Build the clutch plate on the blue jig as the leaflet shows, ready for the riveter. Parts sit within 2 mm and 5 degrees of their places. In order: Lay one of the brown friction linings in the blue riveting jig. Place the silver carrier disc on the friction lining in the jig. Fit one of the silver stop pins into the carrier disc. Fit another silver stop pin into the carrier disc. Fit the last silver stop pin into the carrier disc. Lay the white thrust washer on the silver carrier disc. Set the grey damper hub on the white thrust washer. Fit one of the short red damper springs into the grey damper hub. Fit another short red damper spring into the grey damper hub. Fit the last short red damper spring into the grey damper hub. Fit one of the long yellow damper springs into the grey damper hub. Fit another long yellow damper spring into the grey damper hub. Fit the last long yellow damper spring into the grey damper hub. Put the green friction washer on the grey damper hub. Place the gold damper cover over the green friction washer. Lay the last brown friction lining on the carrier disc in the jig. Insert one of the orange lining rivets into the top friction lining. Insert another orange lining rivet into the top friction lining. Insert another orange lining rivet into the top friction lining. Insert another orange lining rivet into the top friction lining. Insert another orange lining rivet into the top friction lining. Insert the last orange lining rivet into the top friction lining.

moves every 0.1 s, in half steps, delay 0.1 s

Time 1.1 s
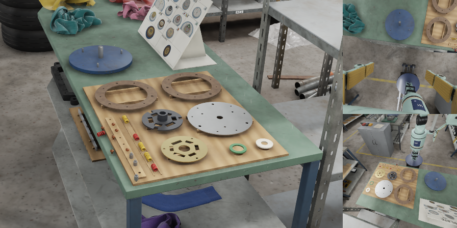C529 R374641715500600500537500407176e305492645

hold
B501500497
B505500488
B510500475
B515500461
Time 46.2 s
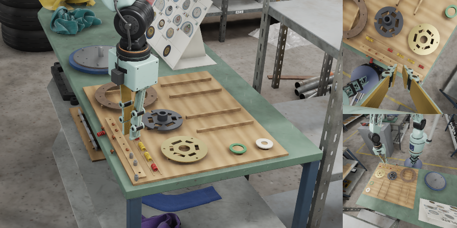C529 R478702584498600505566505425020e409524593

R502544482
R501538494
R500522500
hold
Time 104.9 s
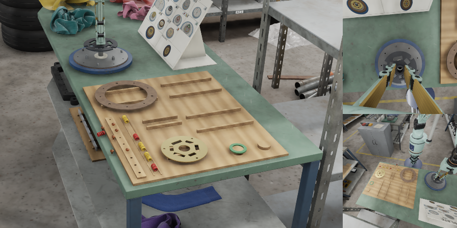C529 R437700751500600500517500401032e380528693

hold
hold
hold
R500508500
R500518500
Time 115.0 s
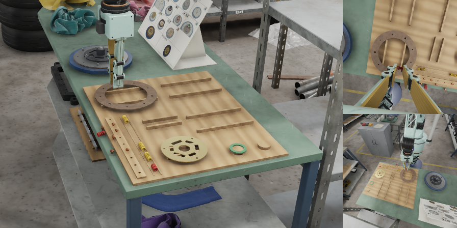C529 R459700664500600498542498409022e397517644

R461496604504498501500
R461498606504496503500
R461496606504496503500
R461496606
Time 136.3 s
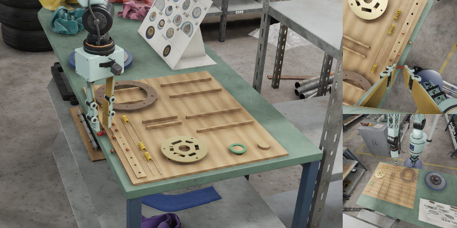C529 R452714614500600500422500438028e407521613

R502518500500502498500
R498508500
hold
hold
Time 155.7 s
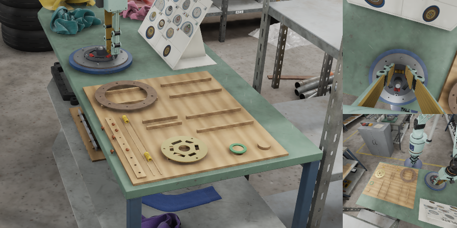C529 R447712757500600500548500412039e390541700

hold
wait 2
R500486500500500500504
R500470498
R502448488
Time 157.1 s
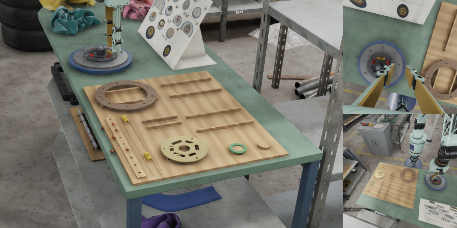C529 R451698729500600502546501411043e389526681

R518504387496504499500
R518504387496504499500
R518504387
R518504387496504501500
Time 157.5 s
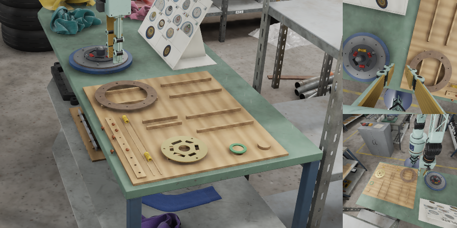C529 R456699703500600502543501410043e393521666

R518504387
R518504389496504499500
R518504389496504499500
R518502387
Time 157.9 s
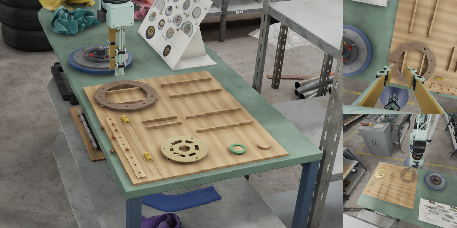C529 R459700683500600502541501409043e396519656

R520502388496504499500
R518504387
R516504389496504501500
R518504387496504501500
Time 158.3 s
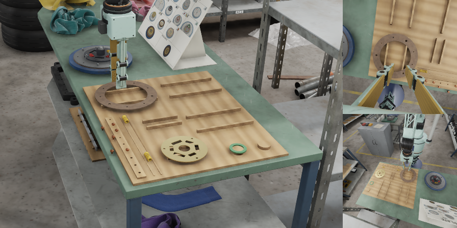C529 R462701657500600502539501408043e400518639

R520506390496504499500
R516506401
R512510417496502499500
R509524443
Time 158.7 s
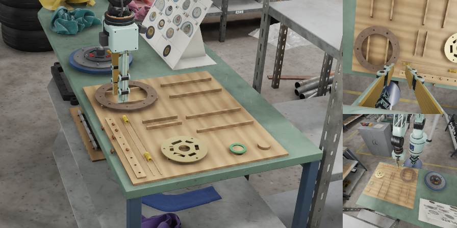C529 R465702639500600502537502407043e402518629

R507536467
R505540487
R503534496
R500522500
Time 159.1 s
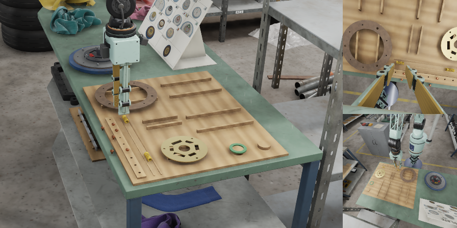C529 R467708632500600501537501407043e407521624

hold
hold
hold
R502500500500502500500
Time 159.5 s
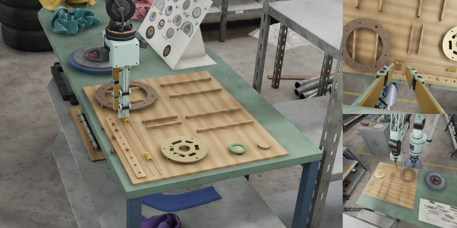C529 R466710632500600500537500407043e409523625

hold
R500502500
R500514502
R501528504
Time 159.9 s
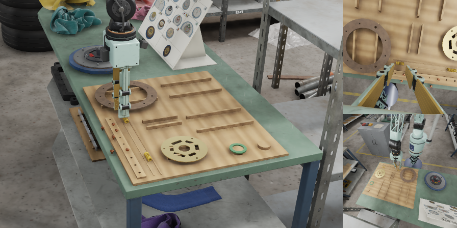C529 R466710632500600500536500407043e409523625

R503532505
R502528502
R500514500
hold
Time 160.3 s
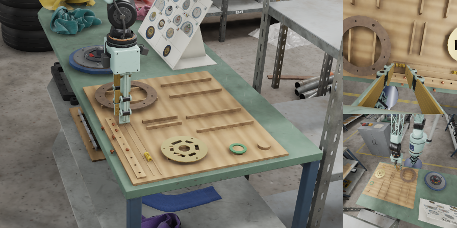C529 R467716633500600500536500407043e413527626

hold
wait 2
R500500500500500500460
R500500500500500500460
R500500500500500500460
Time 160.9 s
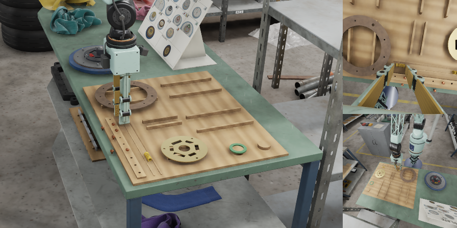C529 R467716633500600500536500407043e413527626

hold
R500500500500500500466
hold
hold
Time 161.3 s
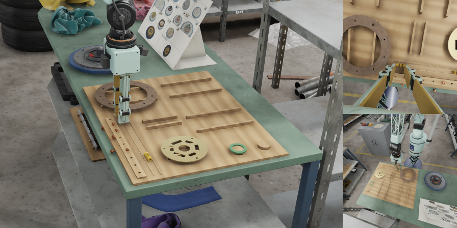C529 R467716633500600500536500407033e413527626

hold
R500486500
R500468502
R496446511500502500500
R491438527500504500500
R482444547500510502500
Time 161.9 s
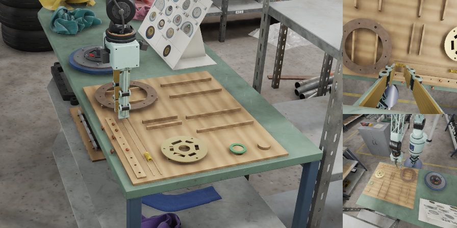C529 R467711634501600500535500406033e409523626

R478460569500514502500
R472480590500518502500
R465492605500520502500
R462496611502522500500
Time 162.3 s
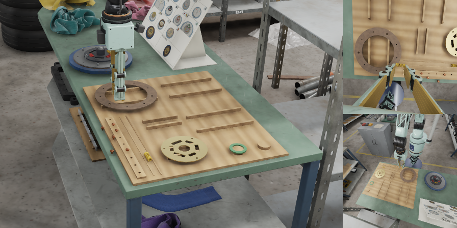C529 R462702647501600499526499404033e400517634

R462496611504524501500
R462496609504522501500
R464496611504522503500
R464496611504522503500
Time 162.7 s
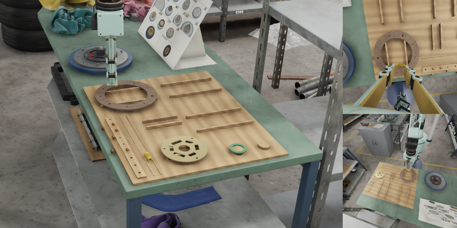C529 R455701669501600498510498401033e395516648

R464496611504522501500
R462496611506522501500
R462496611506524501500
R462496611504524501500
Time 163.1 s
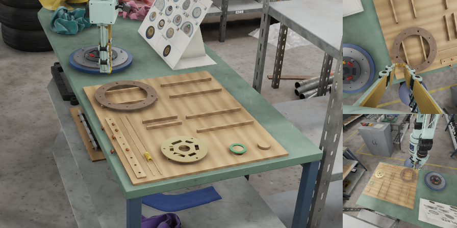C529 R447700692501600498494498400033e389517662

R464498611504522503500
R464498611504522503500
R464496609504522501500
R462496611504522501500
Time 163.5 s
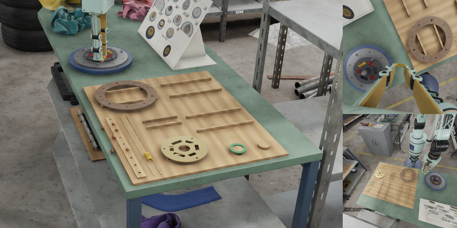C529 R439699718500600498475498403033e382520678

R464496611504522501500
R464498611504522501500
R464496609504522501500
R468500598504520501500
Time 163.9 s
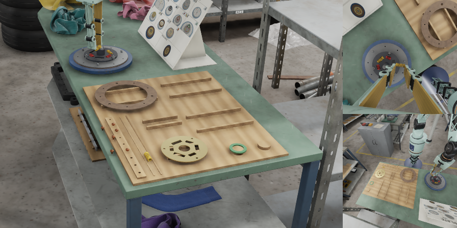C529 R432698738500600498462498408033e378522687

R473506584506518501500
R482526558506512501500
R489540535504506501500
R497544516
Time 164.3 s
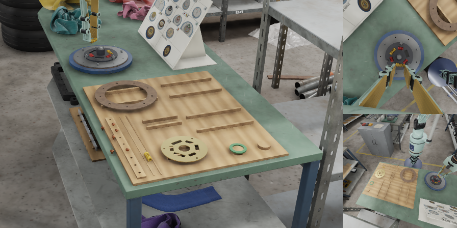C529 R426699755500600498450499413033e375527697

R501538506504502501500
R500520500
hold
R500500498
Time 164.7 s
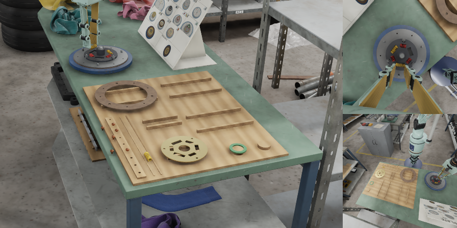C529 R426707757500600500449500414033e377531701

hold
hold
hold
hold
